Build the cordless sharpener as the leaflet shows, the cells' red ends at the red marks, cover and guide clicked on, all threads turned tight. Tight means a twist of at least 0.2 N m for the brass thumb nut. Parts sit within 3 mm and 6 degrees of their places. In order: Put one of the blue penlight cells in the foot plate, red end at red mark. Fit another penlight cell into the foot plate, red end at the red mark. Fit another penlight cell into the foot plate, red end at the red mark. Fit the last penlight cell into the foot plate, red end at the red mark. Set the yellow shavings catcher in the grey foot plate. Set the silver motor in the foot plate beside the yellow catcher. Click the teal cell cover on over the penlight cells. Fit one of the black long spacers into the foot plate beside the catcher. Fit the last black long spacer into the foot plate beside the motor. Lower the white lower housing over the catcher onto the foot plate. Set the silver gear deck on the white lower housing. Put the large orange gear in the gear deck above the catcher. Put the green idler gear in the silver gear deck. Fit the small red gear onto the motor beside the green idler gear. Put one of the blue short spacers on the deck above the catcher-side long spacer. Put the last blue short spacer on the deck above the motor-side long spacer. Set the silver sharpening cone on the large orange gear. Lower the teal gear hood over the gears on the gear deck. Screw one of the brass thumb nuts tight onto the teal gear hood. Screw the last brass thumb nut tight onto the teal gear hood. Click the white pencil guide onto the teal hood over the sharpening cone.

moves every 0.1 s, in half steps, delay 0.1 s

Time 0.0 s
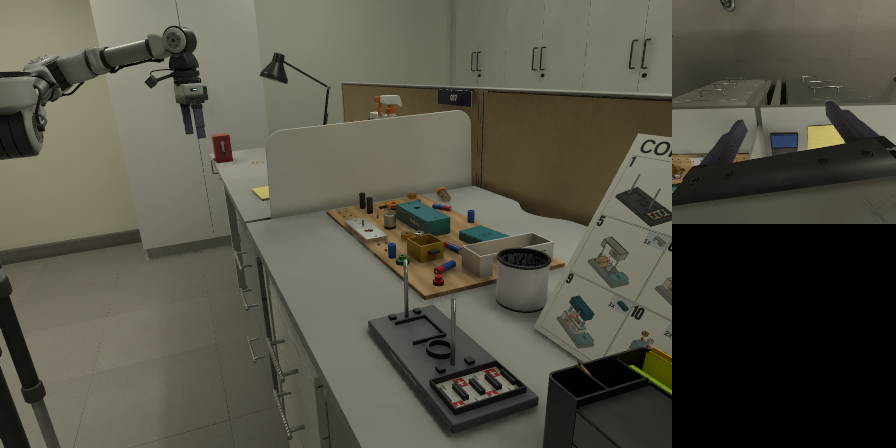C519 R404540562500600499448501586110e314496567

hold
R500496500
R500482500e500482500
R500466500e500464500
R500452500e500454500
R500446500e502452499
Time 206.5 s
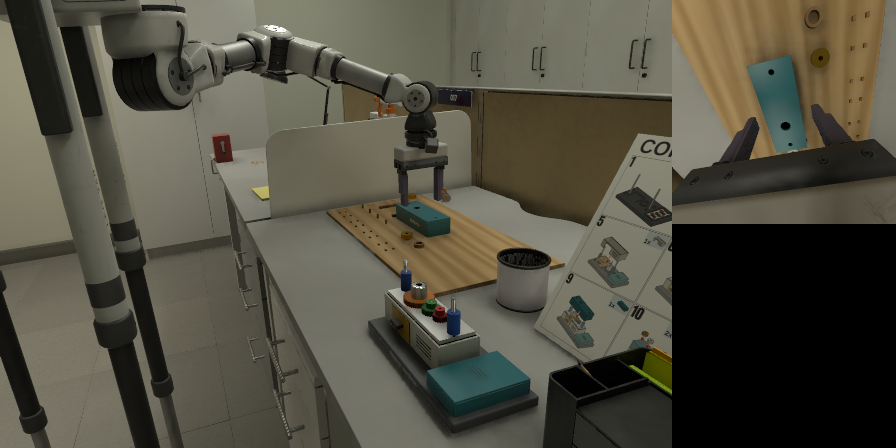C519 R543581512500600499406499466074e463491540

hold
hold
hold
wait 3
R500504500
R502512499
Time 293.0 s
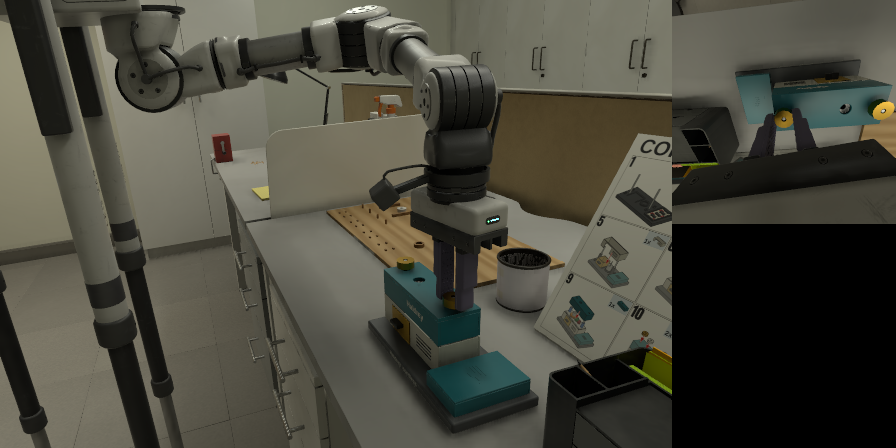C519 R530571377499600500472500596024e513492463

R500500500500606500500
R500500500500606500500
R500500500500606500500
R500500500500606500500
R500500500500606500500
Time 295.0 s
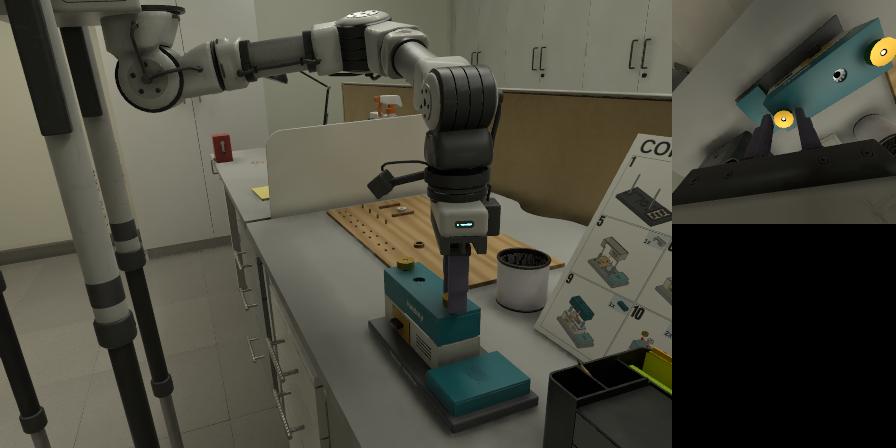C519 R530571377499600500489500599032e513493464

R500500500500394500500
R500500500500394500500e497480499
R500500500500394500500
R499498498500394500500
R497500499500394500500
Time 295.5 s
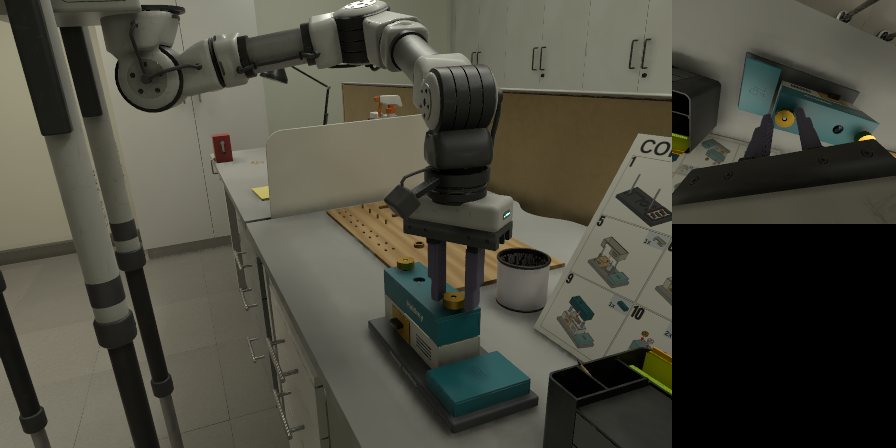C519 R530571377499600500412499547032e512489462

R500500500499394498500
R500500500499394498500
R500498500500394500500
R500500500498394501500
R500500500500394500500
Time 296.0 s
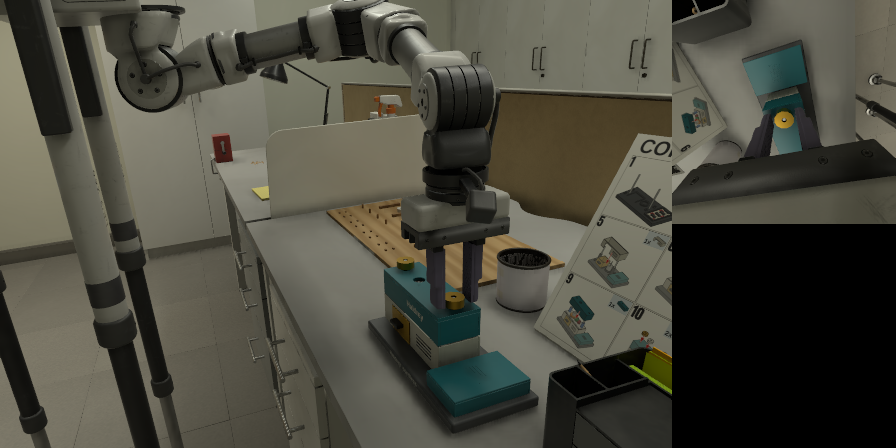C519 R530571377500600500412500453032e512486462

R501500502500394500500
R500500500500394500500
R500500500500394500500
R500498500500394500500
R500498500500394500500
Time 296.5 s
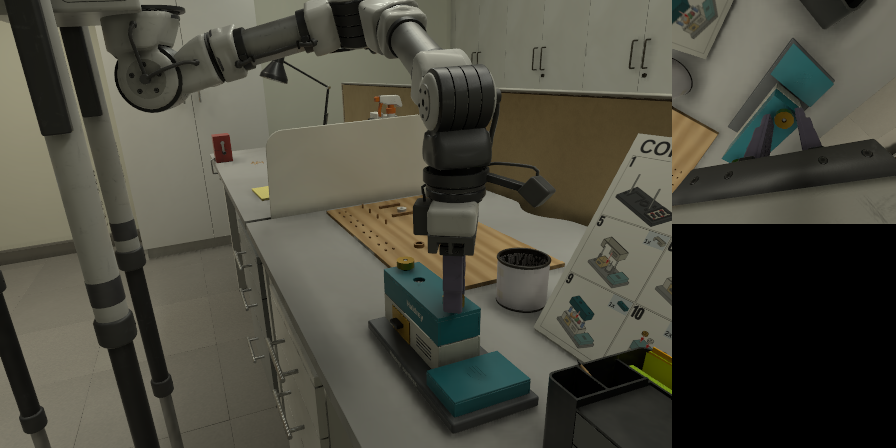C519 R530571377500600500489500401032e511482460

R498500501500394500500
R500500500500394500500
R500500500500394500500
R500500500500394500500
R500500500500394500500e493474488
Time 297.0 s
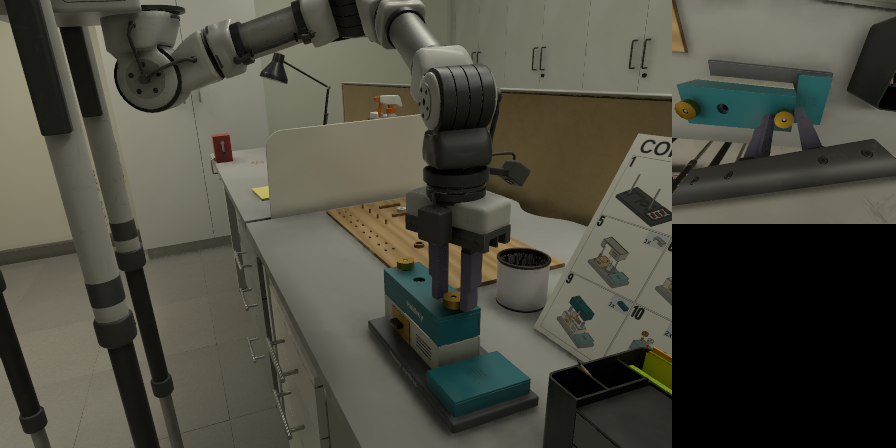C519 R530571377499600500576501435032e510477458

R500500500500394500500
R499500498500402500500
R500500500500438500500
R501500502500476500500
hold
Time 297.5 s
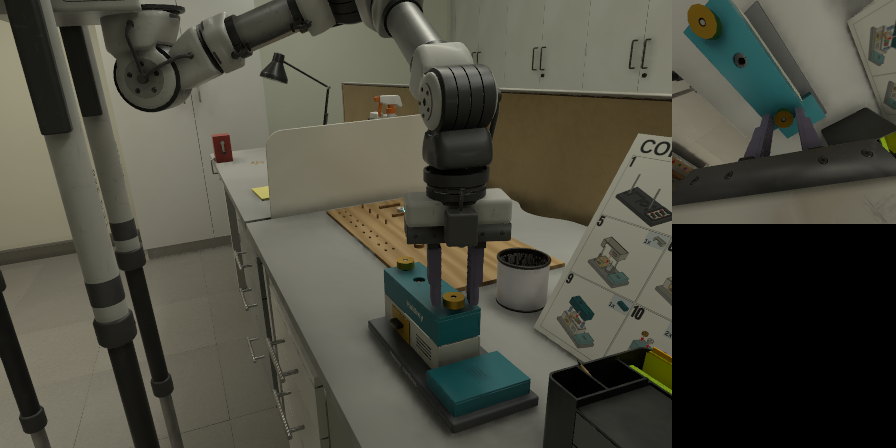C519 R530571377499600500600501496032e508473455

R500500500500500500489
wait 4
R500500500500500500494
hold
hold
R500500500500544500500
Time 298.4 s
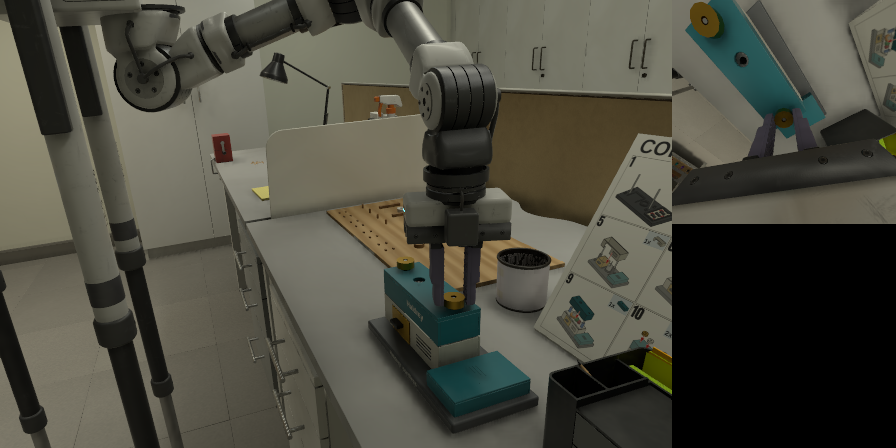C519 R530571377499600500600501496025e508473455

R500500500500586500500
R500500500500604500500
R500500500500600500500
R500500500500578500500
R500500500500552500500
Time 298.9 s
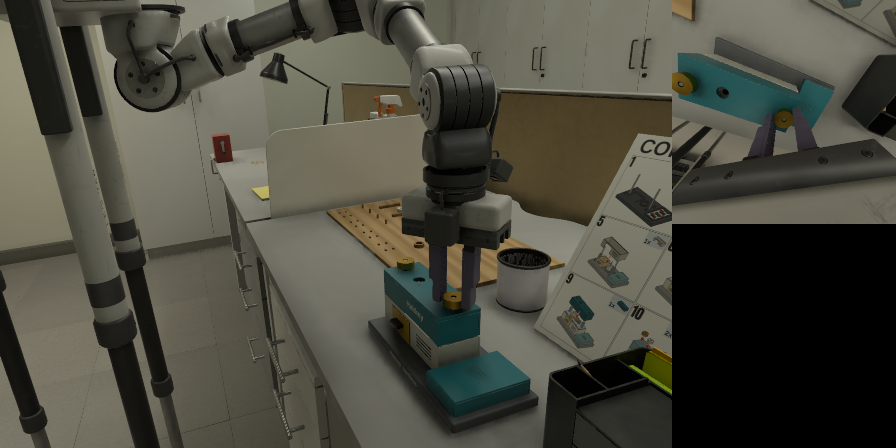C519 R530571377500600501571501429025e510477458

R500500500500538500500
R500500500500536500500
R500500500500536500500
R500500500500540500500
R500500500500562500500
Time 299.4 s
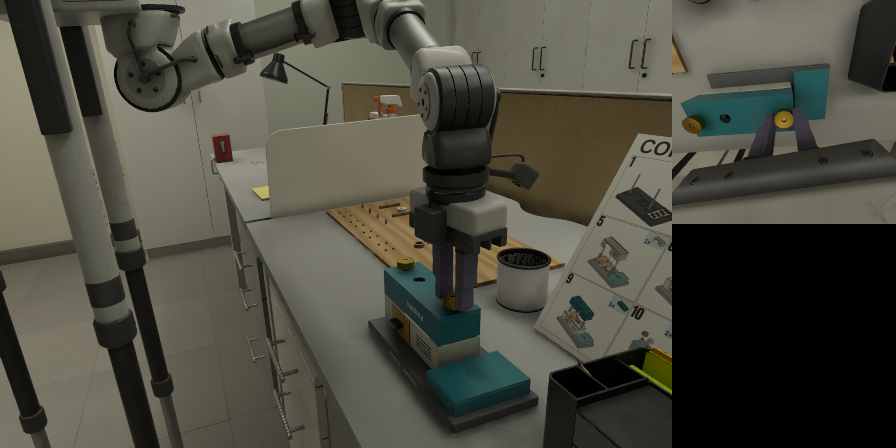C519 R530571377500600500540500409025e510479459

R500500500500588500500
R500500500500602500500
R500500500500606500500
R500500500500606500500
R500500500500606500500
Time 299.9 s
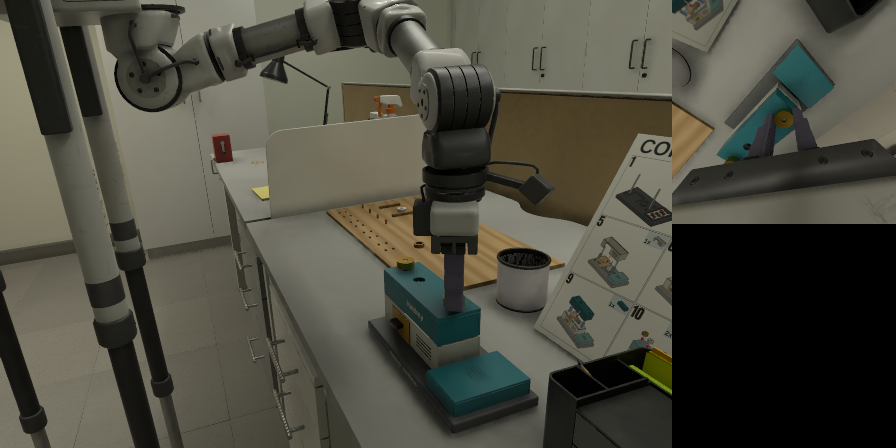C519 R530571377500600500459500409025e511484461

R500500500500608500500
R500500500500602500500
R500500500500578500500
R502500499500552500500
R502500499500538500500
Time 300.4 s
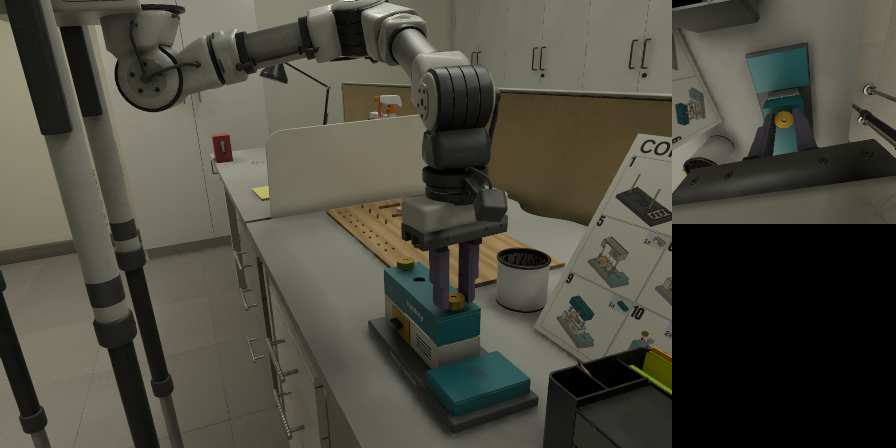C519 R530571377500600500405500470025e512487462

R502500499500534500500
R502500499500534500500
R502500499500534500500
R502500499500534500500
R502500499500534500500
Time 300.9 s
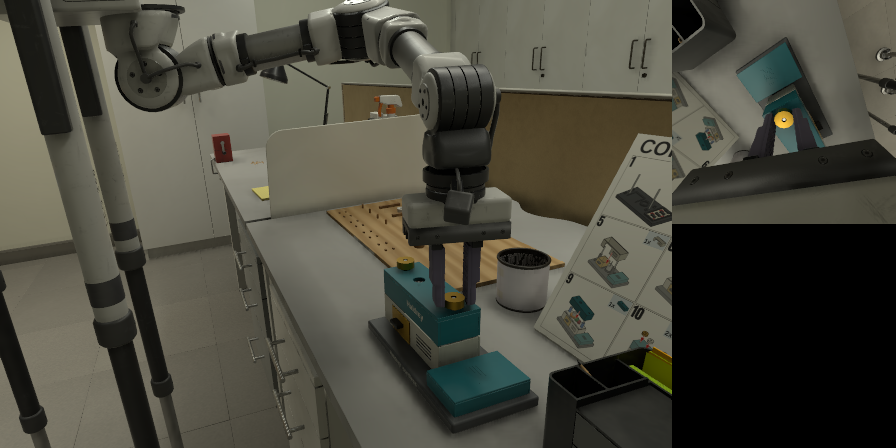C519 R530571377499600500400499502025e512488462

R502500499500536500500
R502500499500536500500
R502500499500534500500
R502500499499538498500
R502500499499564498500
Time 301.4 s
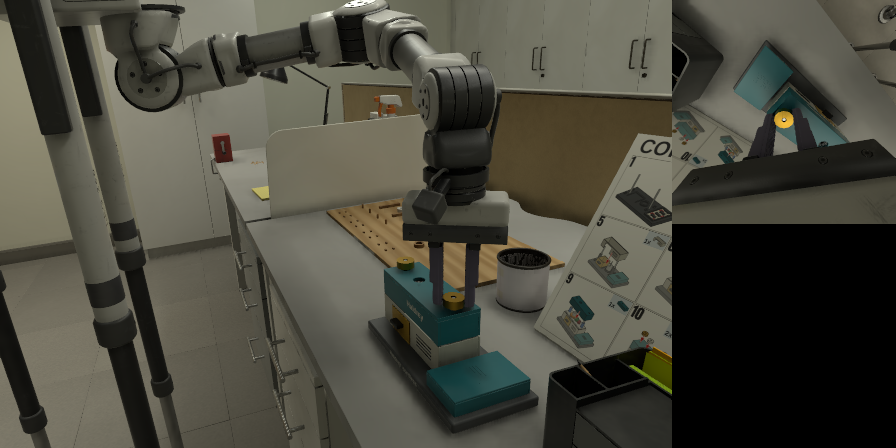C519 R530571377499600500406499534025e512489463

R502500499500586500500
R502500499500574500500
R502500499500550500500
R502500499500538500500
R502500499500536500500
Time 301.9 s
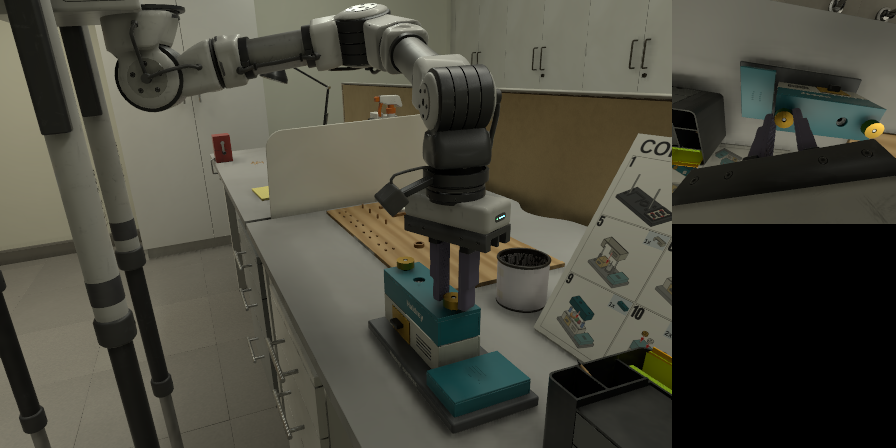C519 R530571377499600500440500580025e512491463

R502500499500534500500
R502500499499538498500
R502500499499564498500
R502500499500586500500
R502500499500574500500
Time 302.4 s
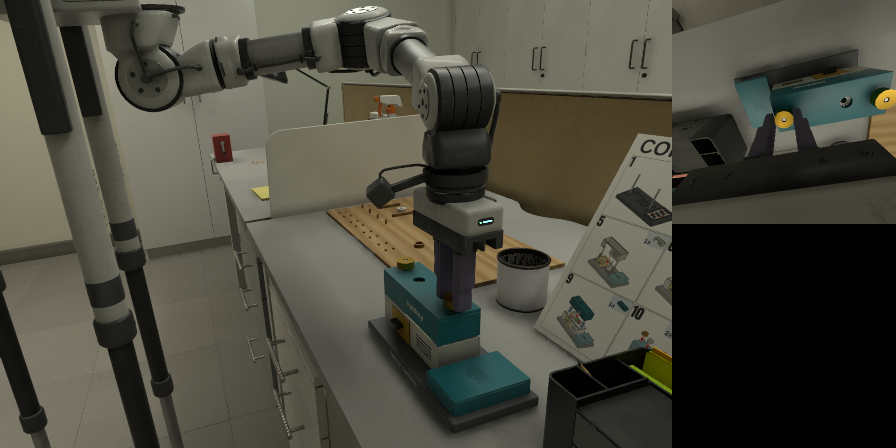C519 R530571377499600500482500598025e513493464

R502500499500550500500
R502500499500538500500
R502500499499536498500
R502500499499534498500
R502500499500538500500
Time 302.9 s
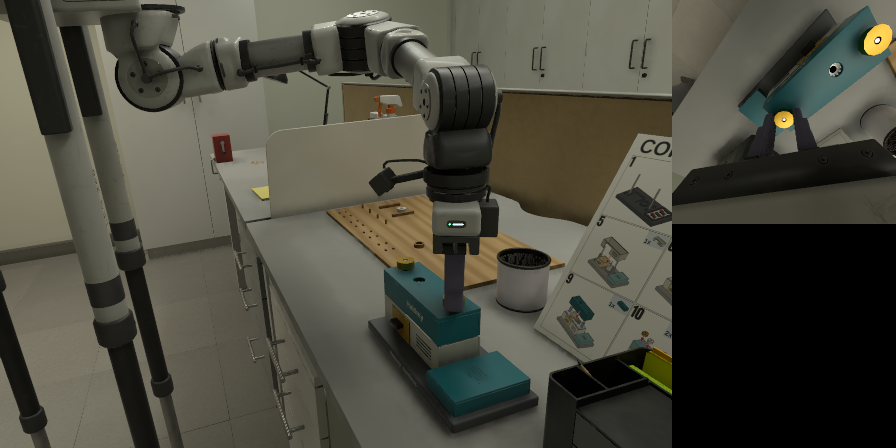C519 R530571377499600500527500596025e513493464

R502500499500564500500
R502500499500590500500
R502500499500602500500
R502500499499598498500
R502500499499564498500
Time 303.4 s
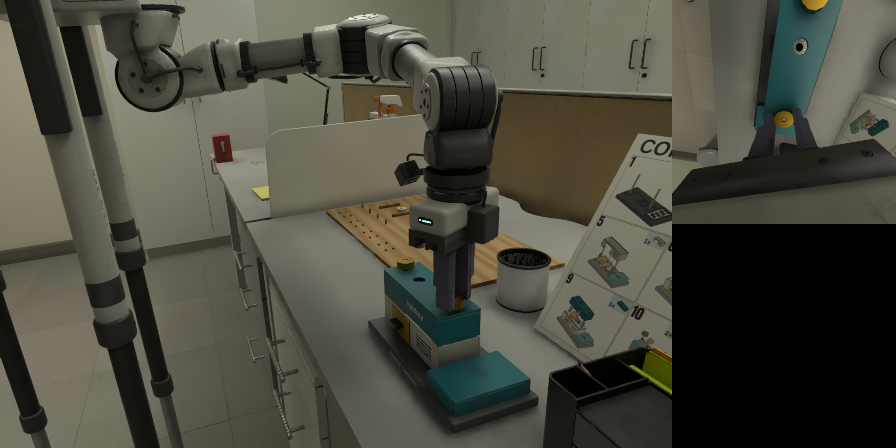C519 R530571377499600500583501556025e513495464

hold
R502500499500504500500
hold
hold
R500500500500498500510
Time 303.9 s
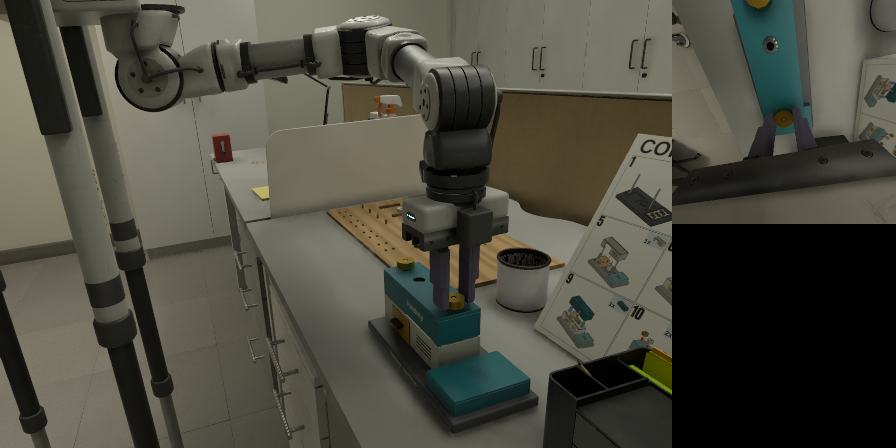C519 R530571377499600500592501538025e513495464

R501500502500498500507
hold
R500500500
R499500498500492500500
R500500500500456500500
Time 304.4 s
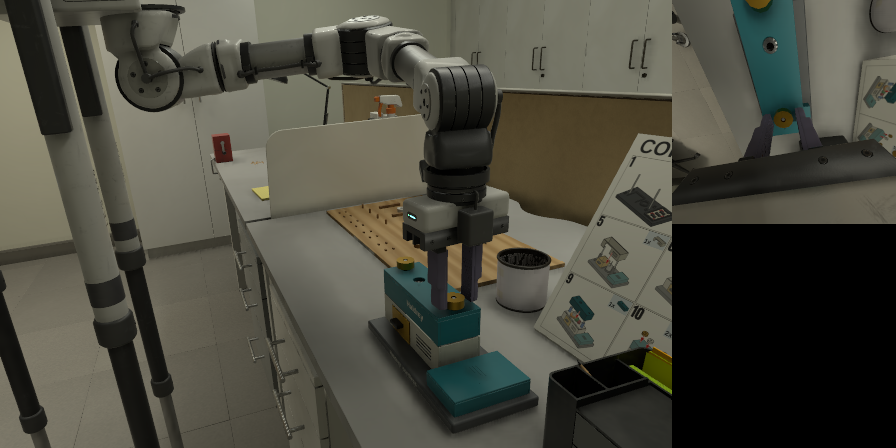C519 R530571377499600500591501541032e513495464

R500500500500416500500
R500500500500394500500
R500500500500390500500
R500500500500390500500
R500500500498392501500
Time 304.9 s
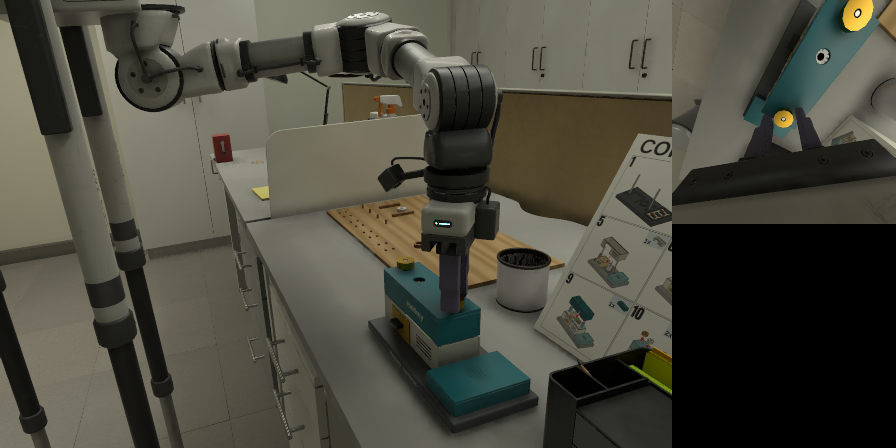C519 R530571377499600500525500597032e513494464

R500500500498392501500
R500500500500390500500
R499500498500390500500
R500500500500390500500
R500500500500390500500
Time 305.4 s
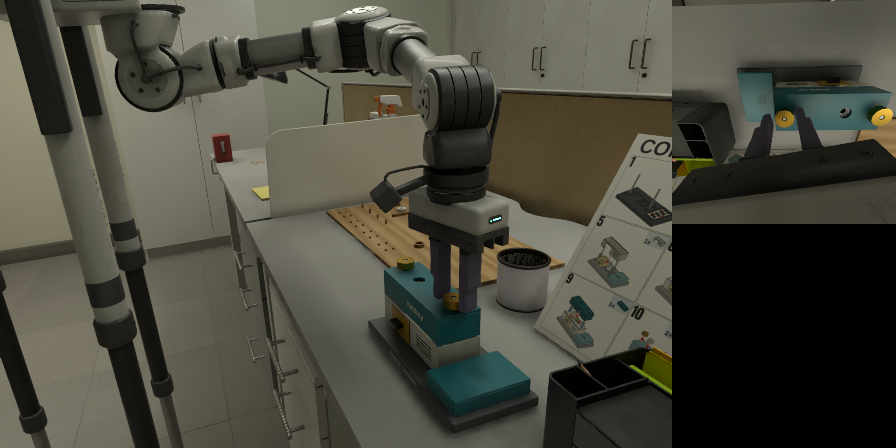C519 R530571377500600500432500573032e512491463

R500498500500390500500
R500498500500390500500e498482494
R500500500500392500500
R500500500500392500500
R500500500500390500500
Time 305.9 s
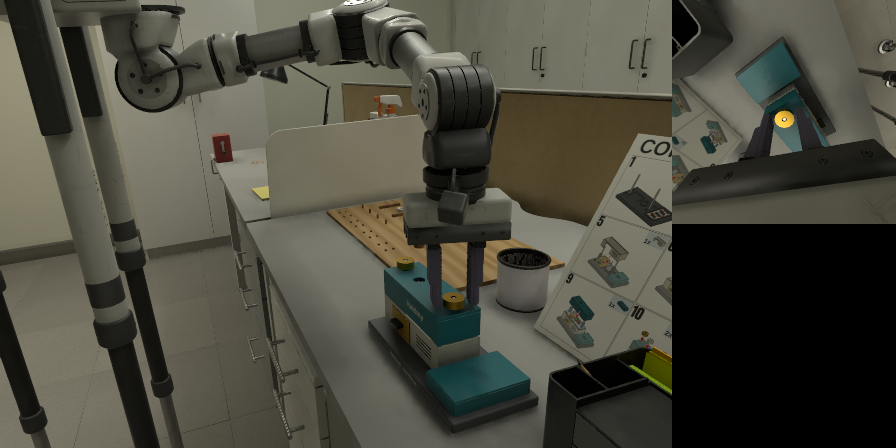C519 R530571377500600500402500482032e512488462

R500500500500390500500
R500500500500390500500
R500500500500390500500
R500500500500390500500
R500500500500392500500
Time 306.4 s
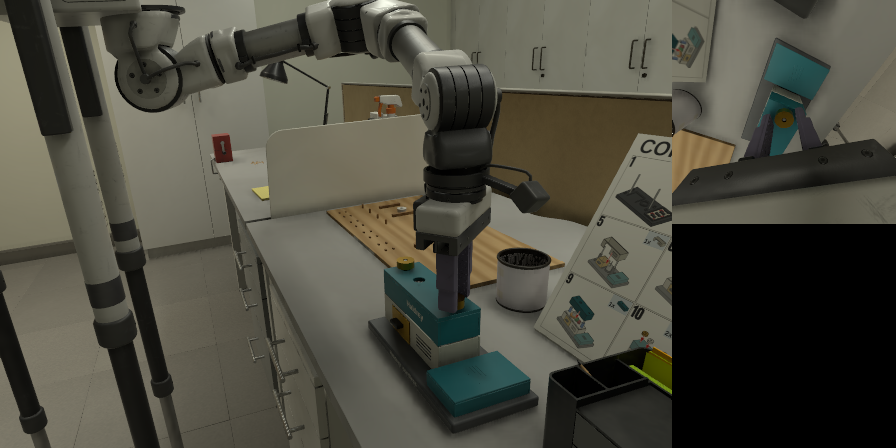C519 R530571377499600501463500407032e511484461

R500500500500398500500
R500498500500434500500
hold
hold
R500502500500500500489
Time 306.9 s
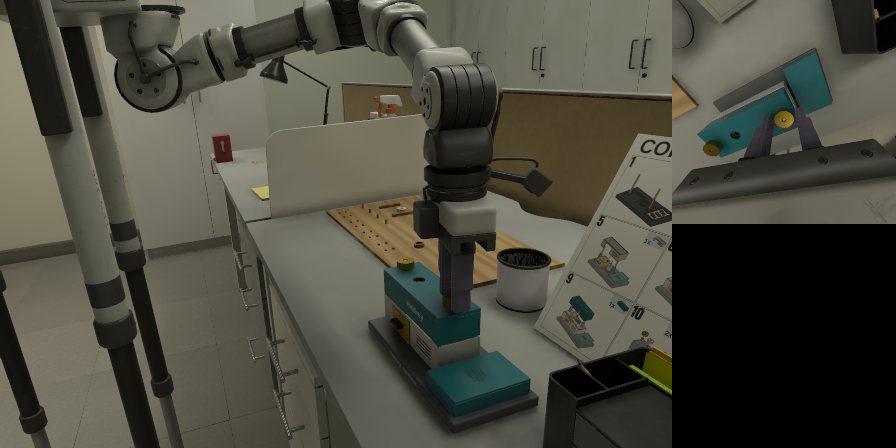C519 R530571377499600501511501401032e511482460

hold
hold
hold
hold
hold
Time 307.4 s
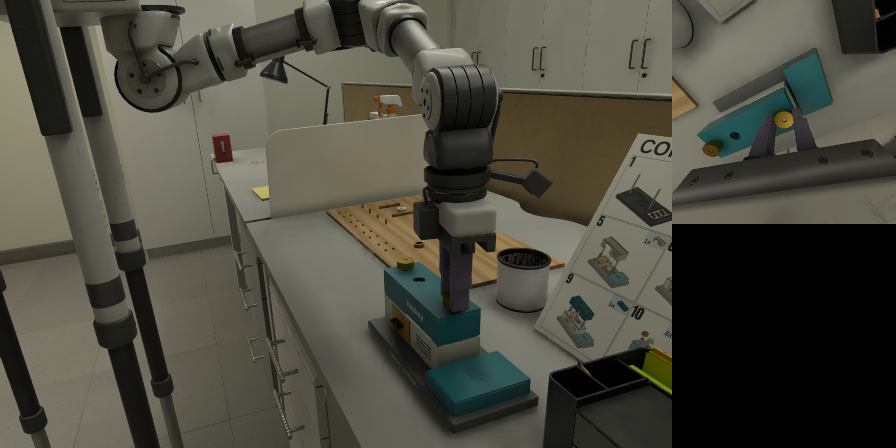C519 R530571377499600501511501401024e511482460

hold
R500500500500500500496
hold
hold
R500500500500546500500
R500500500499592498500
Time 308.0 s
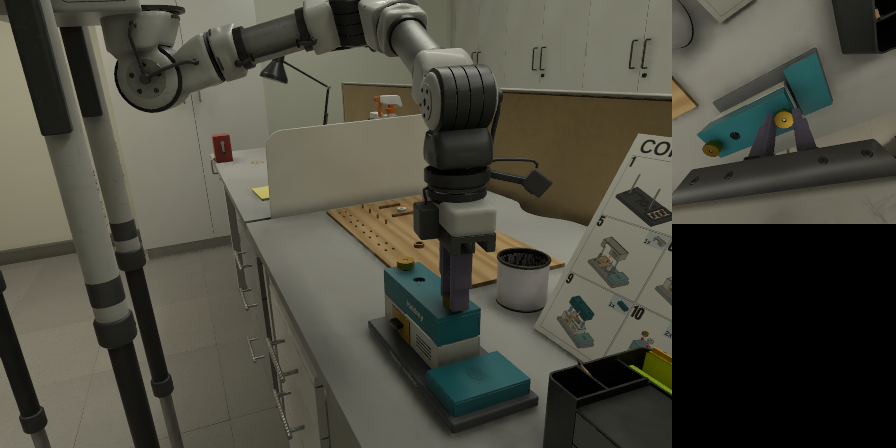C519 R530571377499600501508501400024e511483460

R500500500500610500500
R500500500500610500500
R500498500500610500500
R500498500500610500500
R500498500500610500500
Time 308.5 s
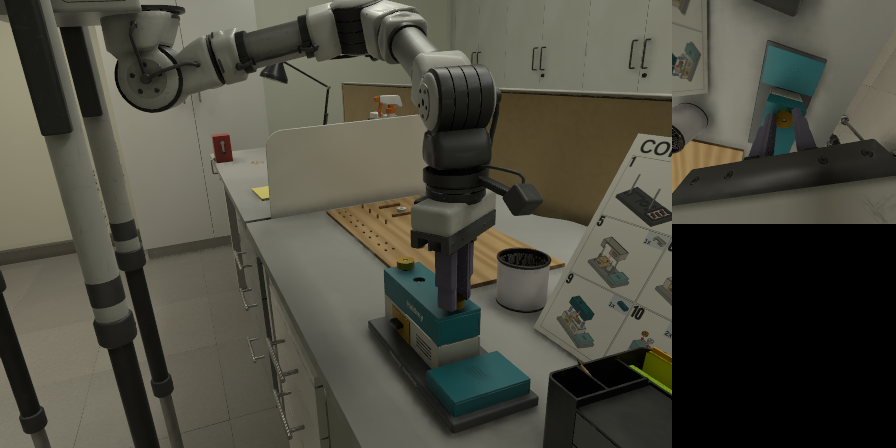C519 R530571377500600500420500439024e512487462

R500498500500610500500
R501498502500610500500
R501498502500606500500
R501498502500582500500
R503498501500554500500
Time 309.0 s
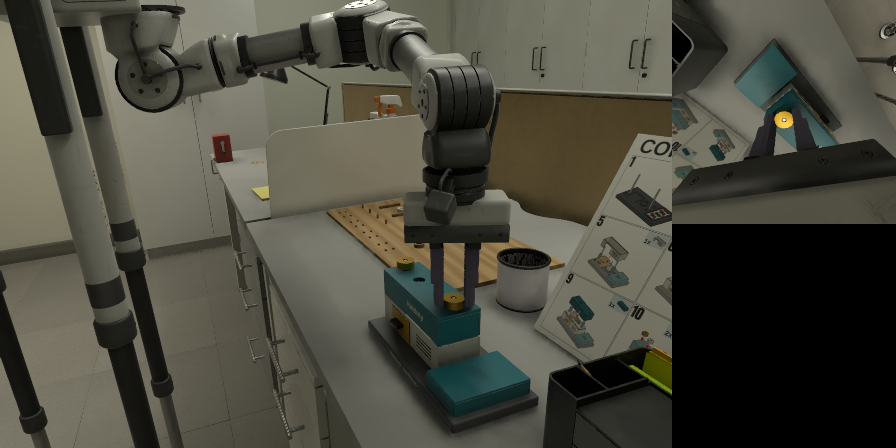C519 R530571377500600500405500532024e512490463

R503498501500540500500
R503498501500536500500
R503498501500536500500
R503498501501536497500
R500500500500486500500
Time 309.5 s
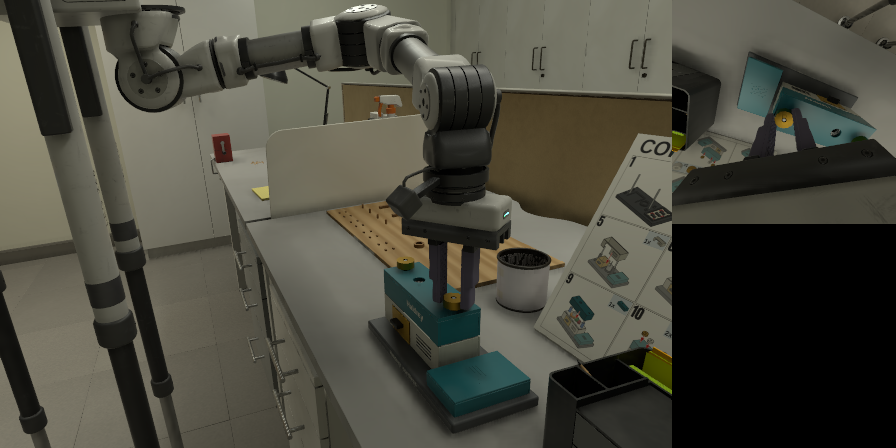C519 R530571377499600499423500564024e512491463

hold
hold
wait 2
R500500500500500500490
hold
hold
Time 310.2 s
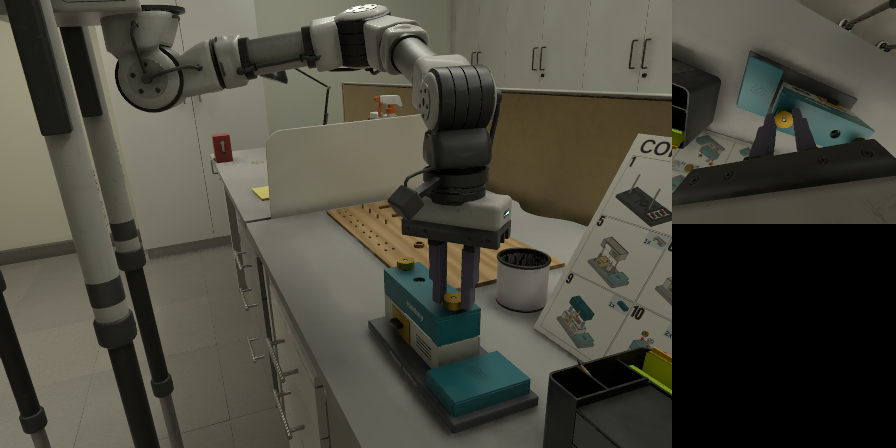C519 R530571377499600499418500557024e512491464

hold
R500500500500508500500
R500500500500522500500
R500500500500534500500
R500500500500538500500
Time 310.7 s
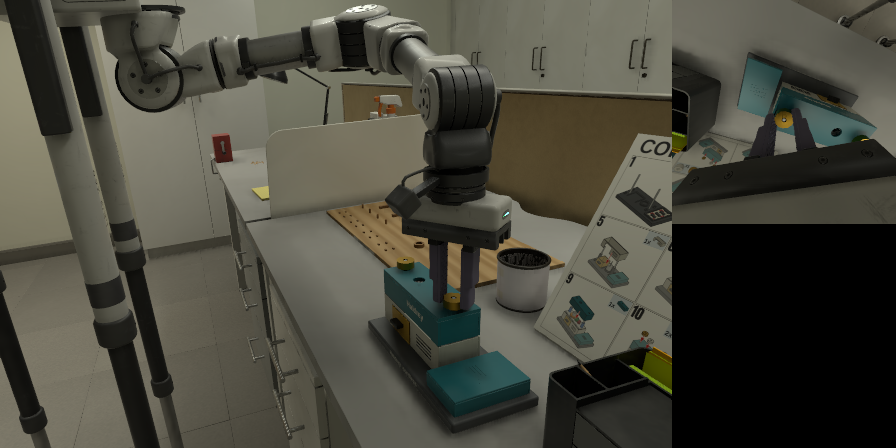C519 R530571377499600499424500565023e512492464

R500500500500530500500
R500500500500516500500
hold
hold
R500500500499514498500
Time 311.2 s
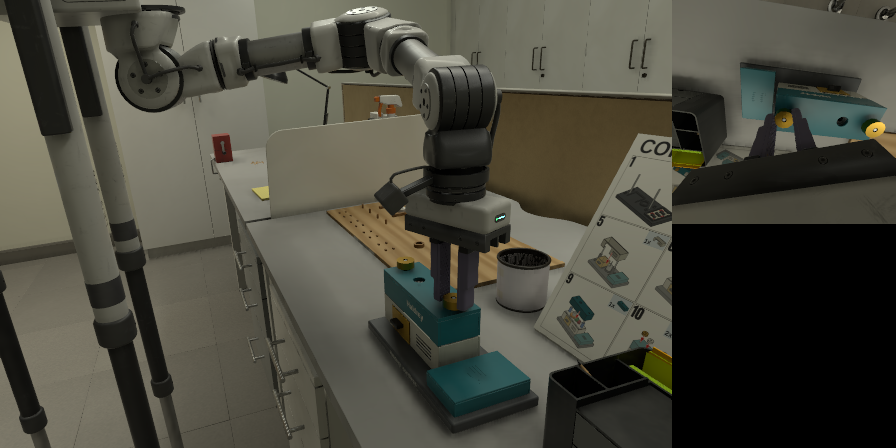C519 R530571377499600499436500577023e513492464

R500500500499528498500
R500500500500536500500
R500500500500534500500
R500500500500522500500
hold
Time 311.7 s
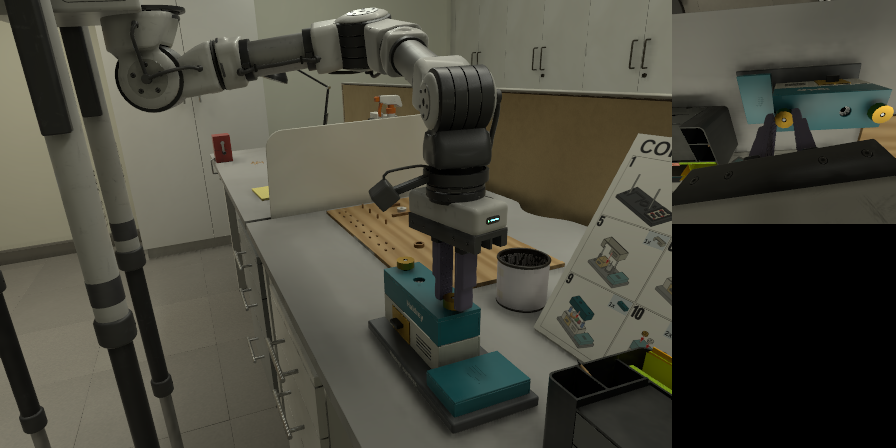C519 R530571377499600499455500590023e513493464

hold
R500500500500502500510
R500500500500502500508
hold
hold
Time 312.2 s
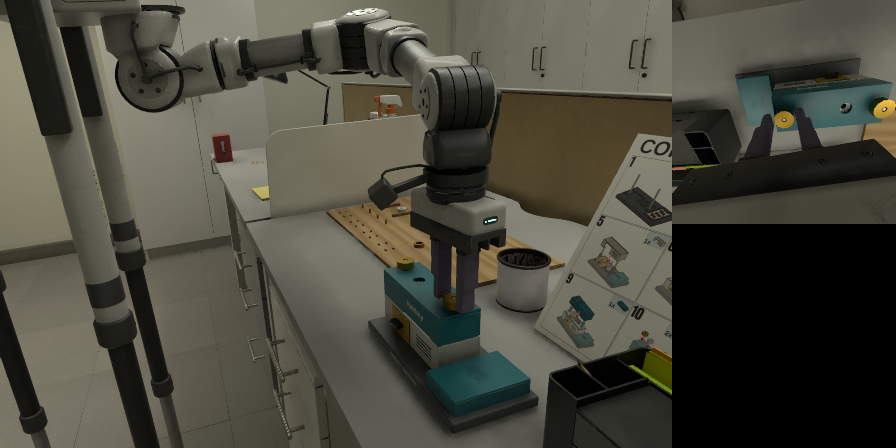C519 R530571377499600499457500590033e513493464

R500498500
R500490500
R500480500
R500472500
R500472504
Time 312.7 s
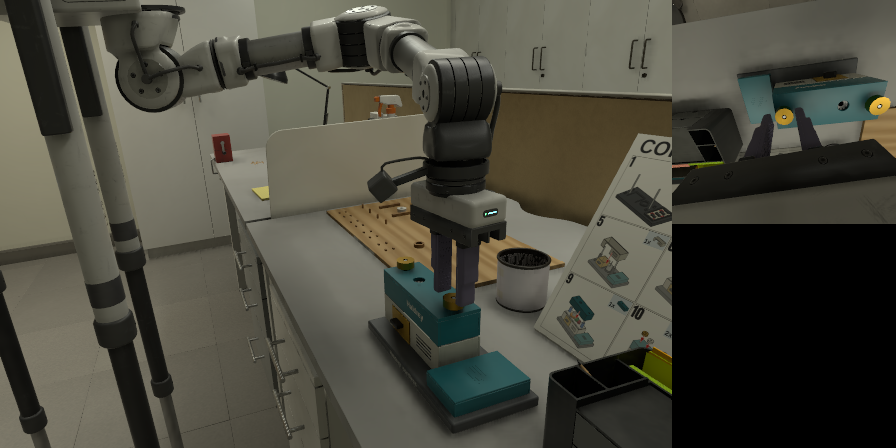C519 R530567377499600499457500591031e512491464

R502482519500496500500
R501494539500490500507
R502500571500480500500
R504502599500474500500
R504500616500470500500
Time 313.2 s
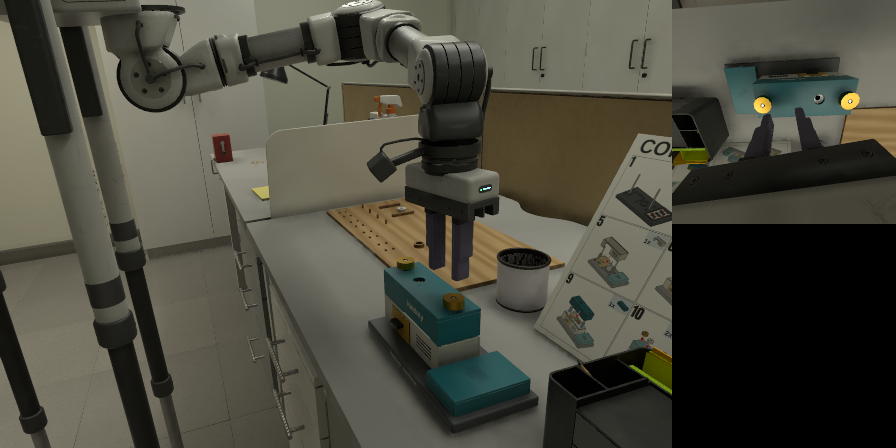C519 R530565391499600499446500584032e510488478

R503500623500468500500
R502500626500466500500
R504500625500466500500
R505500627503468501500
R504502625503468501500
